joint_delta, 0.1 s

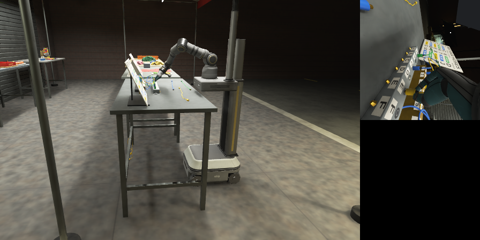R joints -7 62 -53 102 -69 -89 0, 521 -139 887, 61 -3 -79, 24 96 15, 0, tips 10 32 103, 13 49 106, 5 37 58. Torso joints 577. Base. Camera 621 1943 1203, -15 -94 -31, -99 15 2

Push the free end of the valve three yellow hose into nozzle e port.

R508514509493505503495501t503504499i501492498m500500500
